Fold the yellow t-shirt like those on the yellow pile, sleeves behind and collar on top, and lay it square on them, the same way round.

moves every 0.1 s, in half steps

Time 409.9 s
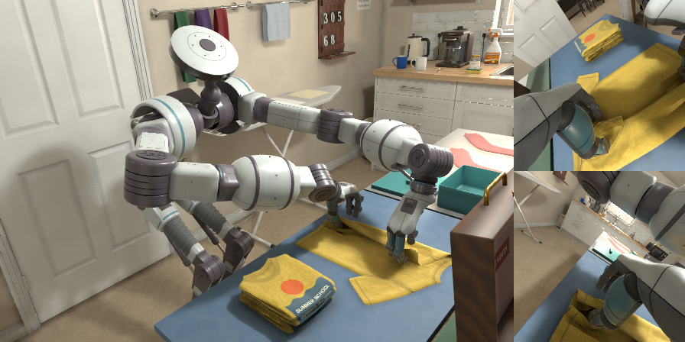C524 R561664522516598515570478568048t522523654i530591654m506591654e434590454 L591663475517597516570477568047t522475653i530408655m506409654e563607584

R498496496491500508500 L506498505491500508500
R497496498491500508500 L507498508491500508500
R497496498491500508500e513482506 L506498505493500509500
R497498498495500506500 L505500504495500506500
hold
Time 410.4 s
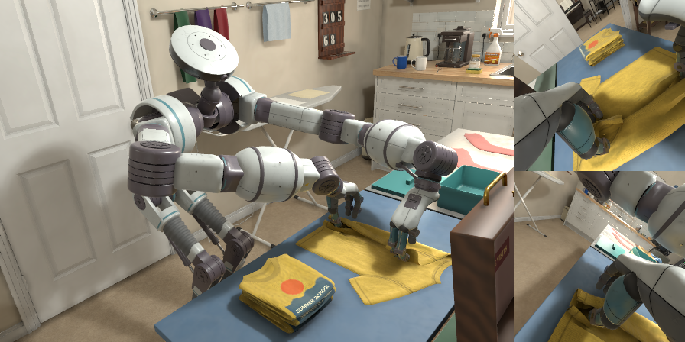C524 R560663521510599509571486569047t522524653i530591654m506591654e437585456 L592663476511599510571486569047t522475653i530408655m506409654e565609588

hold
hold
hold
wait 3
R502502504501500498500
R503504510
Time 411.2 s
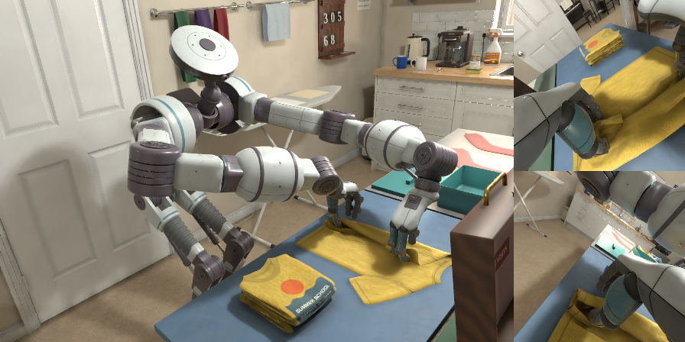C524 R560663522510599510571486569046t522524653i530591654m506591654e437585456 L592663476511599510571485569047t522475653i530408655m506409654e565610588

R502506514502500497500
R502506514
R502506514502500497500
R503504512
hold
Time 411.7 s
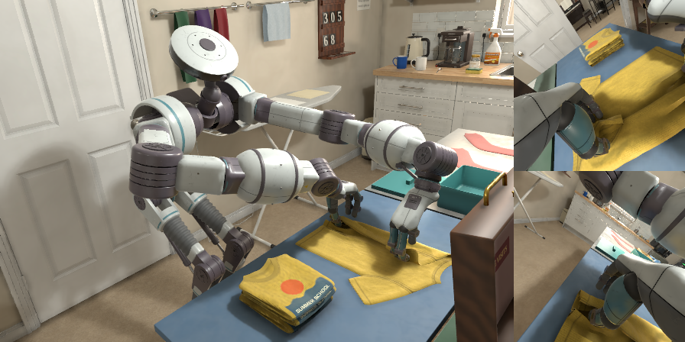C524 R561664525512599511571483569047t522524653i530591654m506591654e438586456 L592663476511599510571485569047t522475653i530408655m506409654e565610588

hold
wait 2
R500502500
hold
R500504500
hold
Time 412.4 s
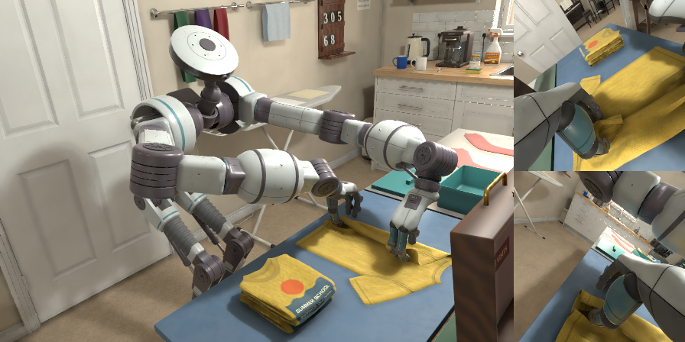C524 R561665525512599511571483569047t522524653i530591654m506591654e438586456 L592663476511599510571485569047t522475653i530408655m506409654e565610588

R500504500
R502504501
R502504504
R505502507
R508502509
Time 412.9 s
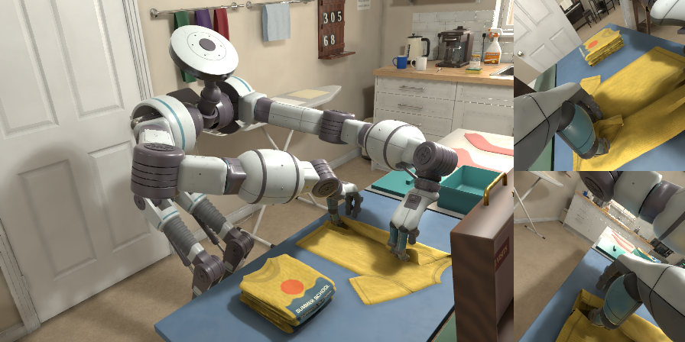C524 R561665526512599511571483569046t521524653i530591654m506591654e439586456 L592663476511599510571485569047t522475653i530408655m506409654e565610588

R511502509
R511502509
R510502510
R510500510
R511500511
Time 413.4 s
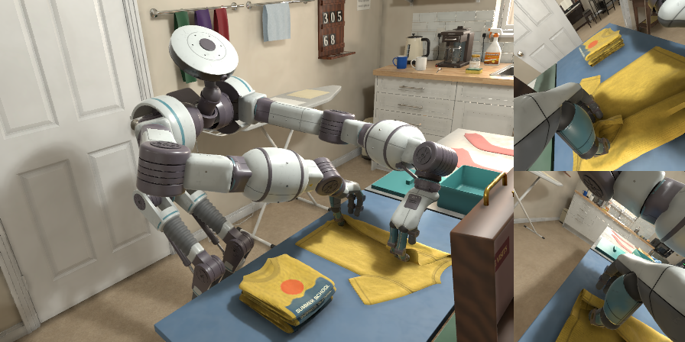C524 R564665528512599511571483569046t521524653i530591654m506591654e442586457 L592663476511599510571485569047t522475653i530408655m506409654e565610588

R511502511t500500499
R511502511
R510502510
R510500510
R509500507t500501500
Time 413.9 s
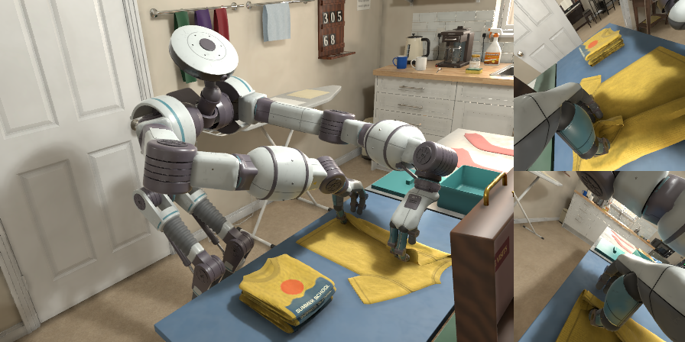C524 R567666531512599511571483569047t521524653i530591654m506591654e446585458 L592663476511599510571485569047t522475653i530408655m506409654e565610588

R508502506
Rt500501501
hold
hold
hold
R500498500499500502500 L503504500498500503500
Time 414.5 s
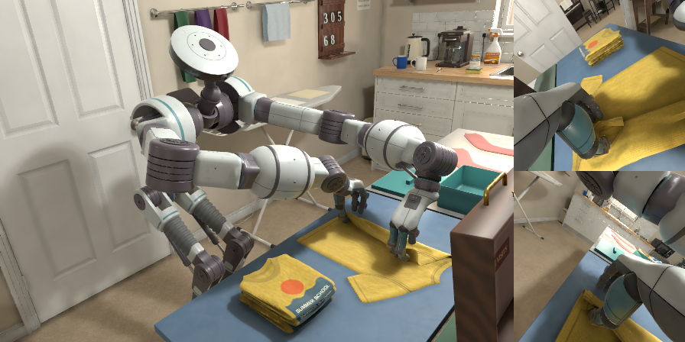C524 R568665532512599511571483569046t521525653i530591654m506591654e447585459 L592663476511599510571485569047t522475653i530408655m506409654e565610588

R498494499498500503500 L506508499493500505500
R498492499496500505500 L507510501492500507500
R497492498496500505500 L504508501494500508500
R492492497496500505500t500499500 L501504498495500506500
R487496494495500506500 L498504496493500505500
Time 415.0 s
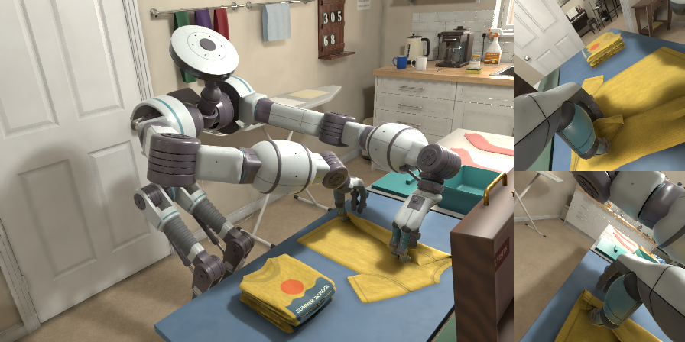C524 R566664531508599508571488569046t521525653i530591654m506591654e448581459 L593665476505600505571493570047t522475653i530408655m506409654e566612589

R482496494492500507500 L495502493493500505500
R481498492492500507500 L493502492496500505500
R479498491494500508500 L490500490496500505500
R479498488494500508500 L489502489496500505500
R480500489 L489502489
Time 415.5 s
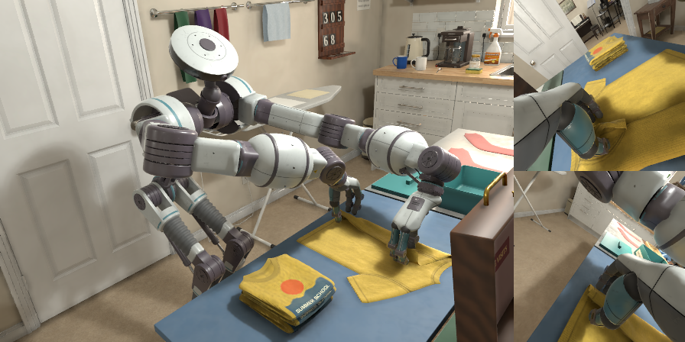C524 R561663529502600503572496570047t521524653i530591654m506591654e446576460 L591665474501600501572499570047t522475653i530408655m506409654e565614588

R483502489498500503500 L488500486
R484502488 L485500483
R484502488 L482500481
R483504489499500502500 L479500481
R485504490 L481500479
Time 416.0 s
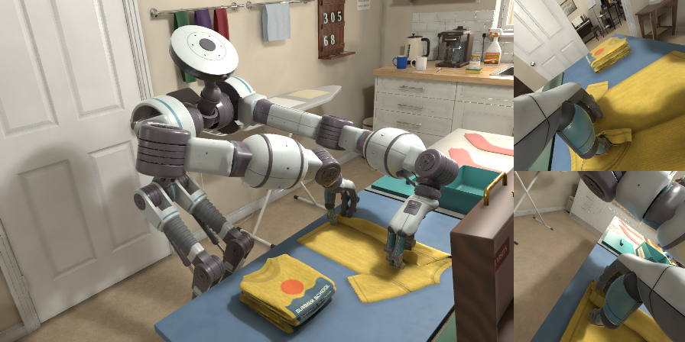C524 R557664526501600501572498570047t521524653i530591654m506591654e443576459 L587665470500600501572499570047t522475653i530408655m506409654e562614585

R486502489 L482500481
R486502486499500502500 L482500481e490494487
R484502485 L481500479e490494490
R483502486 L482500481e489494489
R483500486 L484502482e487494487
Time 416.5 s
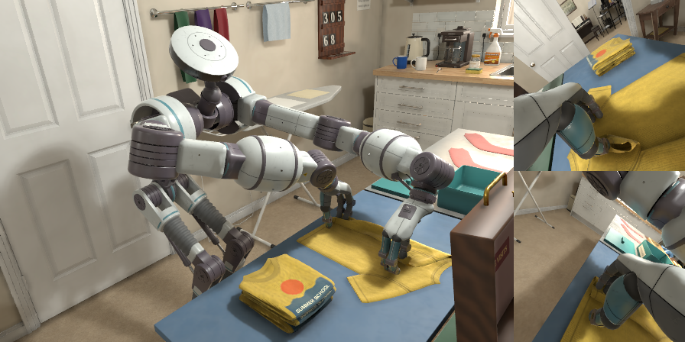C524 R553665523500600500572500570047t521524653i530591654m506591654e438576457 L582665465500600501572499570047t522475653i530408655m506409654e560613581

R484500485 L484500482e487492487
R483500486 L482500481e487490487
R481502485 L482498481e487488487
R482500484 L484498482e487488487
R484500482 L482498481e486490486
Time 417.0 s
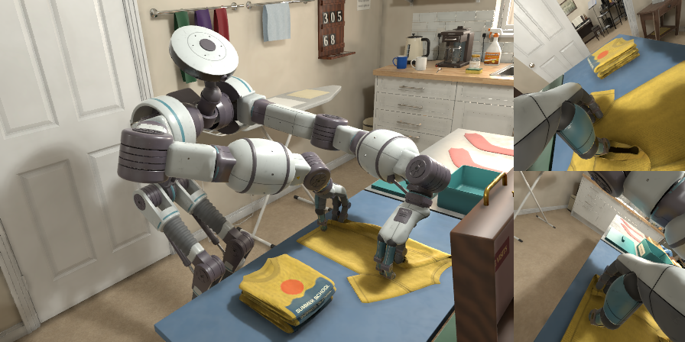C524 R548665519500600500572500570047t521524653i530591654m506591654e432577456 L578665460500600501572499570047t522475653i530408655m506409654e556610577

R484500485 L482500481e484490485
R484500485 L485500483e486490486
R490500490 L490498490498500499500
hold
hold
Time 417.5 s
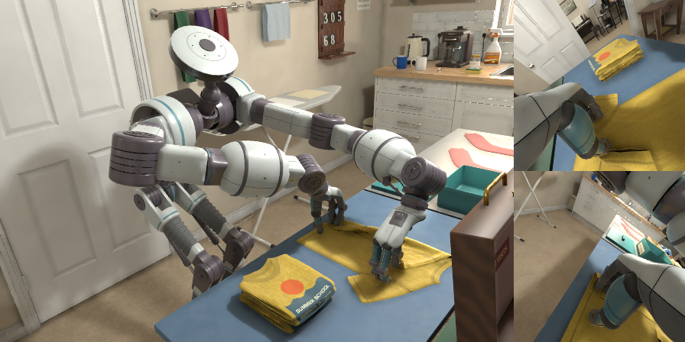C524 R545665516500600500572500570047t521524653i530591654m506591654e428578455 L574665457501600500572499570047t522475653i530408655m506409654e554609575

hold
hold
R498500499
R500500500
R505500504498500503500
